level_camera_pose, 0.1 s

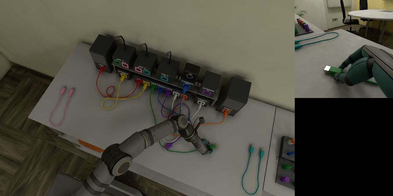R 280 988 206, 70 71 11, 16 0 -99, 3, tips 13 27 104, 14 50 105, 6 37 56. Base. Camera 1000, -1 91 42, 100 1 0
R570747302570571511516500401003t500500500i500500500m500500500 B500500500

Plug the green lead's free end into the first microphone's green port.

R570744301570571511516500401000t501513495i501487495m500501498
